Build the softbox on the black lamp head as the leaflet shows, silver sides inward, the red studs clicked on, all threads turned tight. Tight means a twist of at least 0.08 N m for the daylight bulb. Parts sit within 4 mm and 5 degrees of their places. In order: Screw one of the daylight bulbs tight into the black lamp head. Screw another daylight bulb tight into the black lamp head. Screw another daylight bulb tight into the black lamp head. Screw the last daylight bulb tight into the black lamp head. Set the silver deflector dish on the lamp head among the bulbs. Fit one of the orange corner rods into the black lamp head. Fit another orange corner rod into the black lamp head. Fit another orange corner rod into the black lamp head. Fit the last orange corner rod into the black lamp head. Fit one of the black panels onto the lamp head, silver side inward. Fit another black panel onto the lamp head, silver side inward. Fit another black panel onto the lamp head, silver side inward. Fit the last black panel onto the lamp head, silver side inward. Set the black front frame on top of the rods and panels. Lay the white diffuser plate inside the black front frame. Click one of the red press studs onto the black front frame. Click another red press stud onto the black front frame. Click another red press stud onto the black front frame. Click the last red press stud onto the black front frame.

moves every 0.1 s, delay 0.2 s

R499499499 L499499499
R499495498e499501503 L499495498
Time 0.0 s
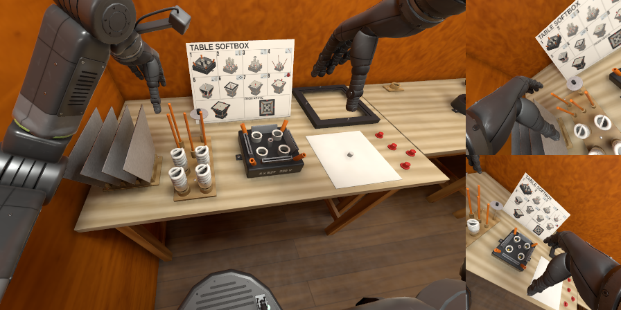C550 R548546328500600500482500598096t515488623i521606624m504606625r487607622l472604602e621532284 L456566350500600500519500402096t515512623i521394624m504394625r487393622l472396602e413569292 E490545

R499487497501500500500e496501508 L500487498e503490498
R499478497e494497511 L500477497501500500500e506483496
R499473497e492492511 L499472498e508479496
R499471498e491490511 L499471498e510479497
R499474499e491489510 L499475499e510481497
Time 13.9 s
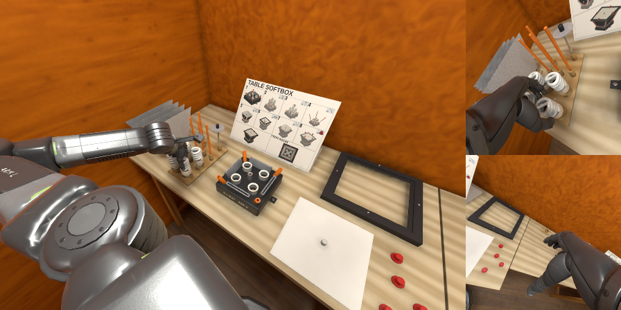C544 R615549249500600500572500569096t515488623i521606624m504606625r487607622l472604602e622546173 L450626371501600500514500401054t515488624i524419625m506419625r490460566l479461560e390560303 E546542

hold
L501498499t500496500i500503500m500503500
L502497499t500495500i500505500m500505500
Lt500495500i500505500m500505500
Lt500496500i500505500m500505500
Lt500496500i500505500m500505500
Lt500496500i500505500m500505500
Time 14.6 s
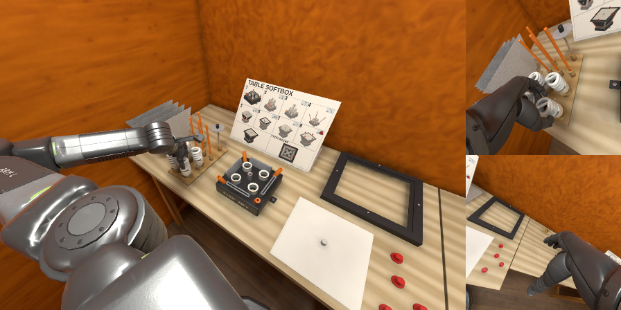C544 R615549249500600500572500569096t515488623i521606624m504606625r487607622l472604602e622546173 L451625371501600500514500401043t515483624i524424625m506424625r490460566l479461560e390560303 E546542

Lt500496500i500505500m500505500
Lt500501500i500505500m500501500
Lt500496499i500501499m500502499
Lt501489498i499503499m500504498r500499498l500500498
Lt501485497i499504499m500505498r500500497l500500497
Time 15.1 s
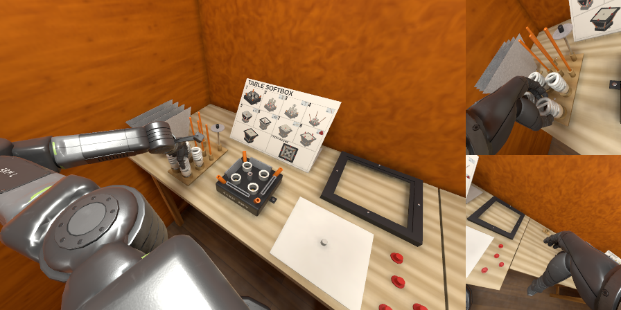C544 R615549249500600500572500569096t515488623i521606624m504606625r487607622l472604602e622546173 L451625371501600500514500401037t515481624i524429625m506429625r490460566l479461560e390560303 E546542

Lt501487498
L501499499i499506499m500507498r500500497l501500497
L501498499r500500497
L501490500t500489498l501499498
L501481500r500500497l500500498
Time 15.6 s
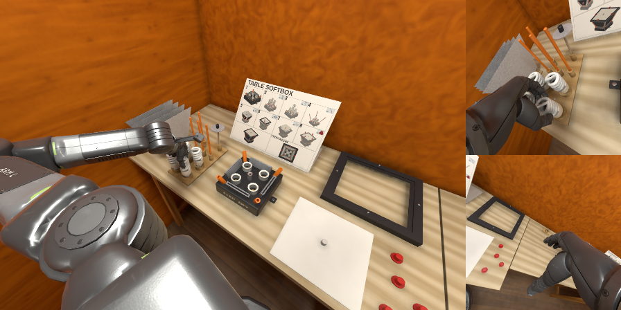C544 R615549249500600500572500569096t515488623i521606624m504606625r487607622l472604602e622546173 L451625370501600500514500401035t515479624i523429625m506429625r490460562l479461555e390560302 E546542

L501472500
L502466500t500487498i500506499r500500497l500500498
L509458500500499500500t501486497i500507499m500507498l500499498e503504505
L518453500500498500500t501484497i499508499m500508498r500499498
L532453500t501483496i499508498l500499499
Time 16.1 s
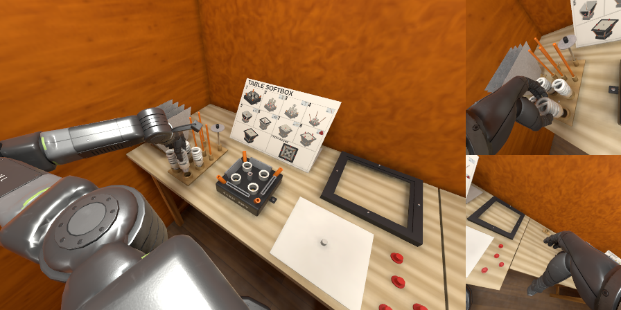C544 R615549249500600500572500569096t515488623i521606624m504606625r487607622l472604602e622546173 L452611371501600500514500401035t515479624i524429625m506429625r490460558l479460553e389560302 E546542

L545457501500498501500l500499499
L555464501m500509497r499499499
L560471500499498500500
L563476499499498500500
L563481498500498500500r500498499
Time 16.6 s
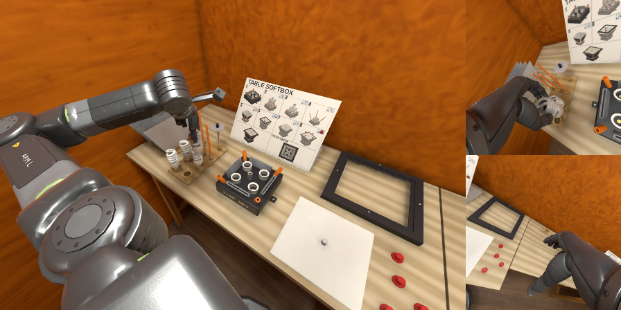C544 R615548249500600500572500569096t515488623i521606624m504606625r487607622l472604602e622546173 L473591371501600500518500402035t515479624i524430625m506429625r490459557l478459551e402557324 E546542

L564487496500498500500e560488547
L564494494500498500500e562487540
L564502490500497500500e564489533
L562512486501497500500e564494526
L558521483500496500500e562497520
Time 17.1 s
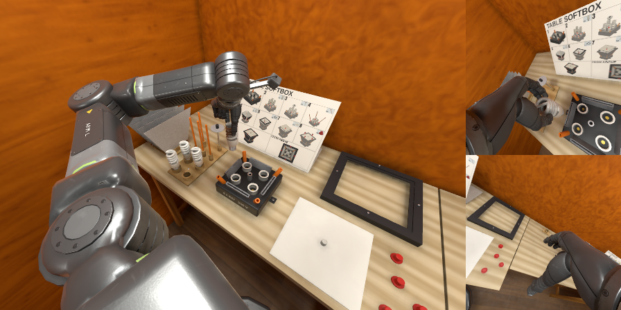C544 R615549249500600500572500569096t515488623i521606624m504606625r487607622l472604602e622546172 L504587368500600500522500402035t515479624i524430625m506429625r490457556l478459551e432552346 E546542

Re500501500 L550529482500495500500e556493513
L535534485500494500500e541494508
Re500499500 L521533490501495499500e527501504
L508527495500497499500e512508502
L502518498e504507501
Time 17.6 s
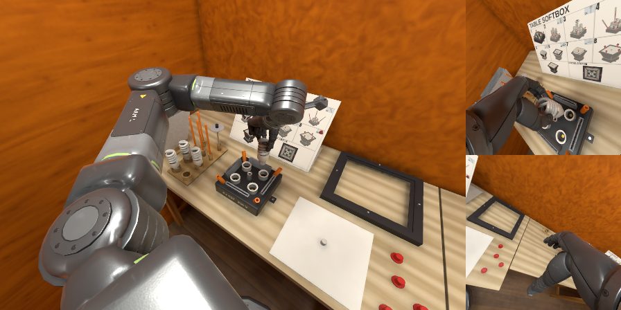C544 R615549249499600500572501569096t515488623i521606624m504606625r487607622l472604602e621546173 L525601361500600500530500405035t515479624i524430625m506429625r490457556l478459551e456550353 E546542

L499511500e502503500
Lt502489498i499505499m499506498l500499500e500501500
hold
L499499499
Lt501488498m500506499
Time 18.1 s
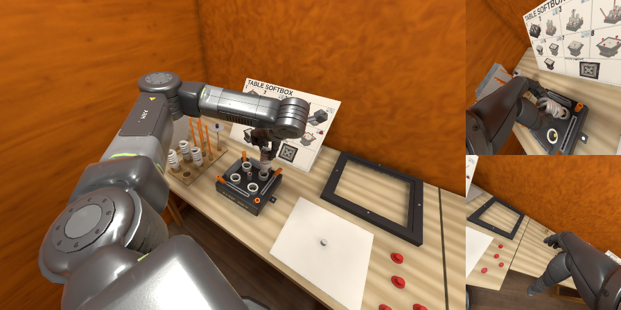C544 R615549249499600500572500569096t515488623i521606624m504606625r487607622l472604602e621546173 L527607361500600500531500405035t516479624i524429625m506429625r490457556l478458551e458552353 E546542

hold
hold
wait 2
L498499499
hold
L498499499
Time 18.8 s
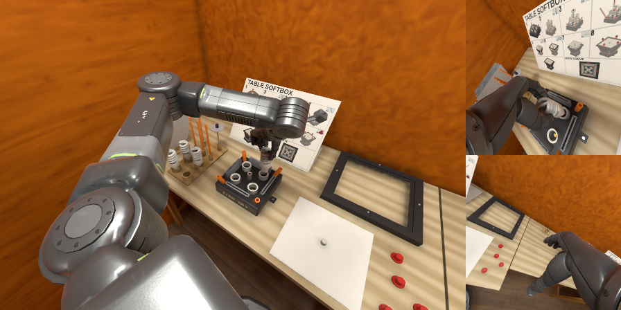C544 R615549249499600500572500569096t515488623i521606624m504606625r487607622l472604602e621546173 L527607361500600500531500405035t516479624i524429625m506429626r490457556l478458551e457552353 E546542

hold
Lt499488498
hold
L499501500
L500505500500499501500
L500510500
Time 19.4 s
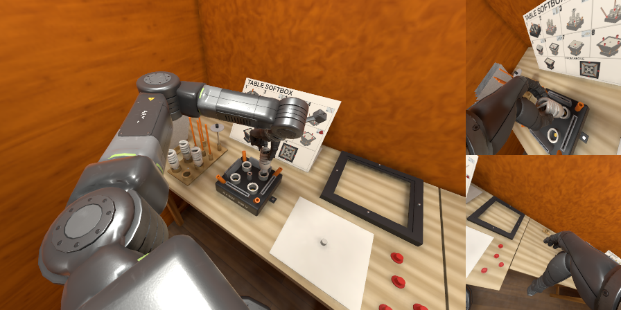C544 R615549249499600500572500569096t515488623i521606624m504606625r487607622l472604602e621546173 L526607361500600500531500405035t515479624i524429625m506429626r490457556l478458551e457552353 E546542

L500512499
L499511499
L499510499t501486498i499506499m500507498
L499507499t501484497i499507499
Lt501483496i499508498m500509497
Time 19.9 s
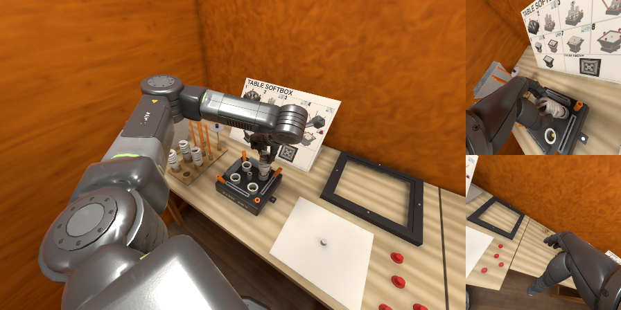C544 R615549249499600500572500569096t515488623i521606624m504606625r487607622l472604602e621546173 L526612361499600500532500405035t515479624i524429625m506429626r490457556l478458551e458555353 E546542

hold
hold
L499500500499516500500
L499500500499532500500
L498500499500548500500e455497492
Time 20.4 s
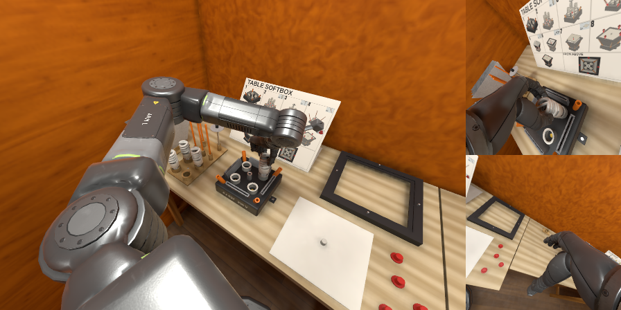C544 R615549249499600500572501569096t515488623i521606624m504606625r487607622l472604602e621546173 L526613361499600500525500403035t515479624i524430625m506429625r490457556l478458551e456555353 E546542

L498500499500556500500
L498500499500559500500
L498500499500558499500
L498500499500553499500
L499500500500547499500
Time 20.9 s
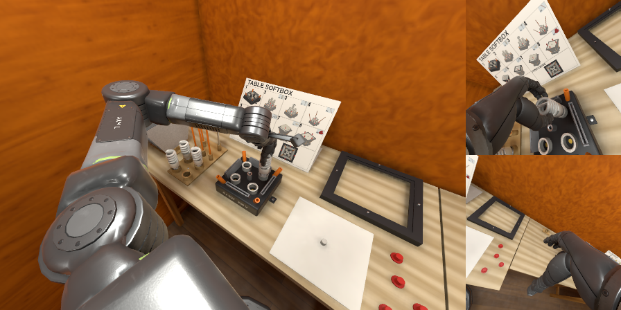C544 R615549249499600500572500569096t515488623i521606624m504606625r487607622l472604602e621546173 L527614361498600500439499421035t516479624i524429625m506429625r490457556l478458551e433555347 E546542

L499500500500544499500
L499500500500543499500e493497497
L499500500500541499500
L499500500500541500500
L499500500500542500500
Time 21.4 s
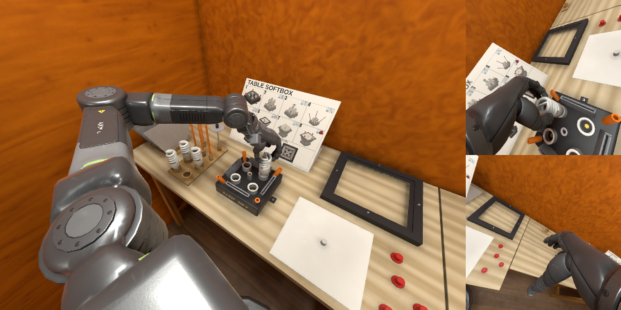C544 R615549249499600500572500569096t515488623i521606624m504606625r487607622l472604602e621546173 L527614361500600501400500491035t516479624i524429625m506429625r490457556l478458551e427555344 E546542

L499500500500545500500
L499500500500547500500
L499500500500553500500
L499500500500559500500
L499500500500562500500t499484496
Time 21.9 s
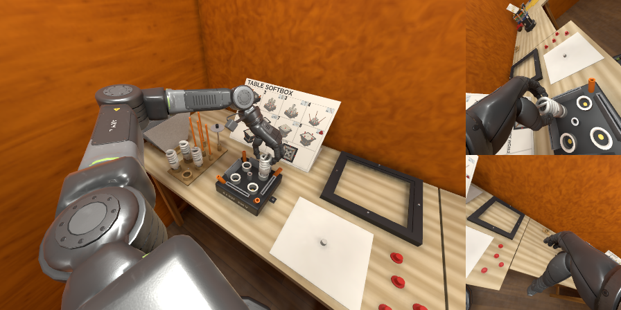C544 R615549249500600500572500569096t515488623i521606624m504606625r487607622l472604602e621546173 L526614361500600501419499559035t516479624i524429625m506429625r490457556l478458551e438557349 E546542

L499500500500563500500e559500511
L500500500500562501500
L500499500501562501500
L500500500501562501500e548498500
L500500500500560500500e540489498
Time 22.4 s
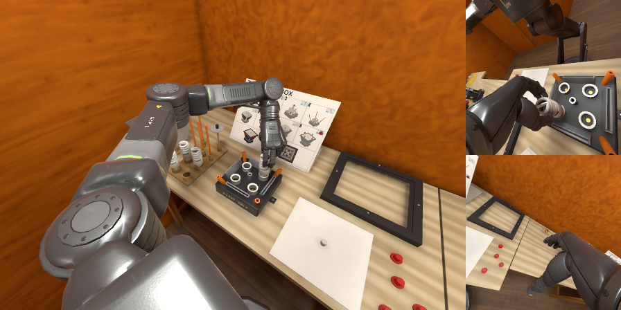C544 R615549249500600500572500569096t515488623i521606624m504606625r487607622l472604602e621546172 L526614361501600500513500599035t515479624i524429625m506429625r490457556l478458551e464559353 E546542

L500499500500553500500e530481497
L500499499501542500500e520481497
L500499499501524500500
L500499499501510500500
hold
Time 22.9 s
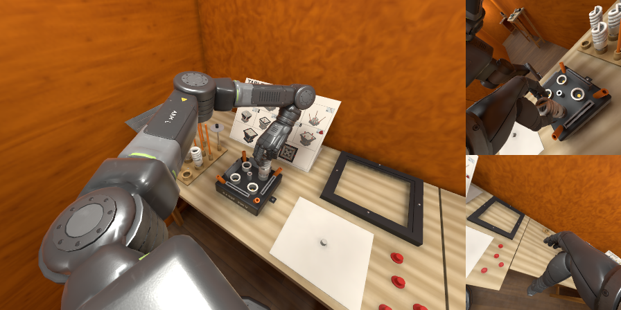C544 R615549249499600500572500569096t515488623i521606624m504606625r487607622l472604602e621546172 L526614361501600499580500561035t515479624i524430625m506429625r490457556l478458551e477552352 E546542

hold
L499499499501501500500t500488498i499505499m500506498
L499499499500503500500t500497500i500502500m500502500
L500499499500503500500t500501500i500499500m500499500
L500499499500503500500t500501500i500498500m500498500
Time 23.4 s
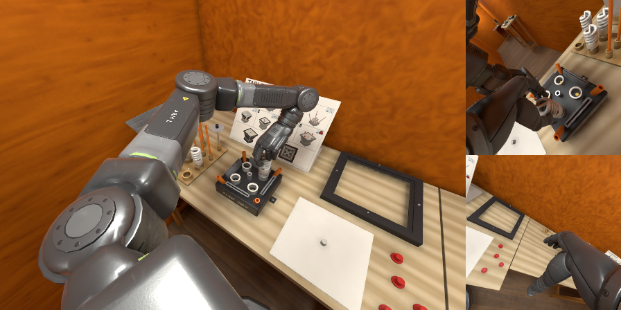C544 R615549249499600500572500569096t515488623i521606624m504606625r487607622l472604602e621546172 L526614361501600499582500558036t515480624i524429625m506429625r490457556l478458551e477552352 E546542

L500500500500503500500t500501500i500498500m500498500
L499500500500501500500t499502500i500498500m500498500
L499499499501487500500t499505500i500495500m500494500r500501502l500501501e496498500
L499499499501470500500t500504500i500495500r500503503l500502503
L499498500500454500500r500502506l501502506
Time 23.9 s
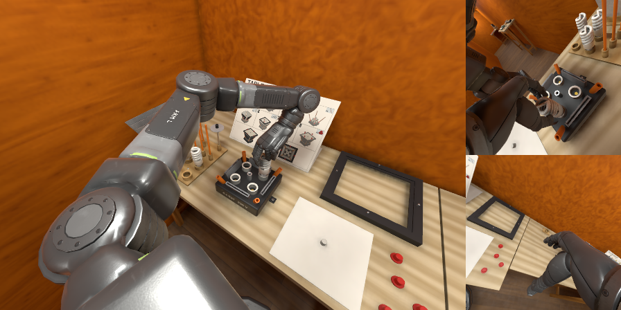C544 R615549249499600500572501569096t515488623i521606624m504606625r487607622l472604602e621547173 L526615361500600500577500564045t515484624i524424625m506424625r490458557l478458552e477552352 E546542

L498500500500445500500i500498500r500500504l501501503e472505503
L498499500500440499500r500500503
L498498499500439499500r500500502l500500502e455501502
L499498499500439499500r500500502l500500502
L500498499500439500500r500500502
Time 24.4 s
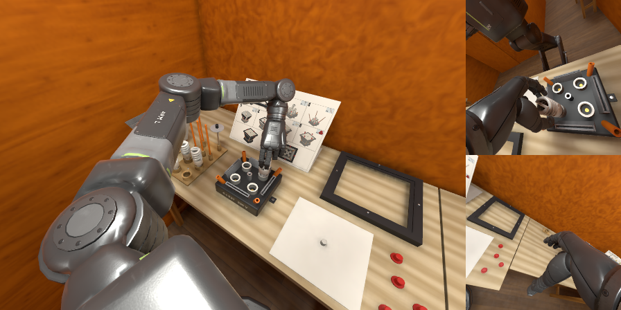C544 R615549249499600500572501569096t515488623i521606624m504606625r487607622l472604602e621546172 L526614361500600501502499600049t515486624i524422625m506421625r490459562l478460556e463554353 E546542

L500498499500439499500r500500502l500500502e445499491
L500498499500439499500r500500502
L499498499500443499500
L500498498500448499500r500501501l501501501
L500498498501453499500e469496488
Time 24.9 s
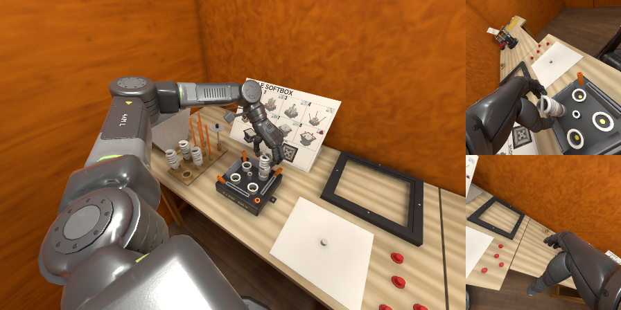C544 R615549249499600500572500569096t515488623i521606624m504606625r487607622l472604602e622546172 L526614361499600500415499553049t515486624i524422625m506421625r490459565l478460559e438553348 E546542

L501498498500458499500
L501498499500460499500
L500500499500461500500
L500499500500461500500
L500499500500461500500
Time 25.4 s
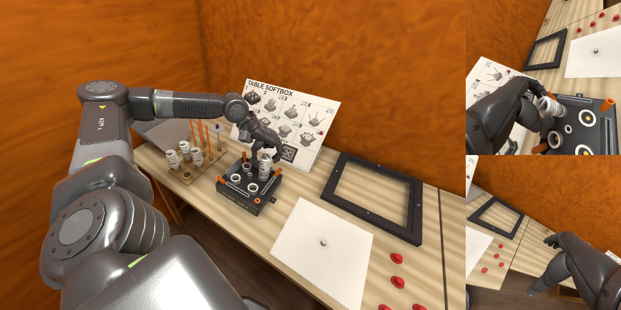C544 R615549249499600500572500569096t515488623i521606624m504606625r487607622l472604602e622546172 L526614361500600500403500475049t515486624i524422625m506421625r490460566l479461560e427553344 E546542

L501499500500459500500
L501499500500455500500
L501498501500450500500
L501499501500445500500e541493516
L501499500501442500500
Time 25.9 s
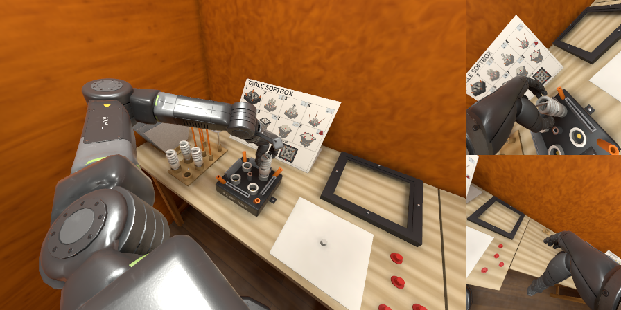C544 R615549249500600500572500569096t515488623i521606624m504606625r487607622l472604602e622546173 L526614361499600499439499420049t515486624i524422625m506421625r490460566l479461560e433552347 E546542

L500499500501446500500e554492513
L500498500501454500500
L499499500500470501500
hold
hold
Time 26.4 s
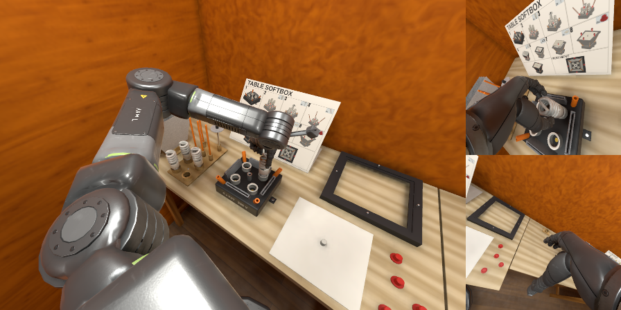C544 R615549249499600500572500569096t515488623i521606624m504606625r487607622l472604602e621546173 L526614361500600501516500401049t515486624i524422625m506421625r490460566l479461560e454550352 E546542

hold
L499499499500500500500
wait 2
L500499500500501500500t500495500i500504500m500505500
L500499500500502500500i500505500
L499499500500503500500t500495500m500505500
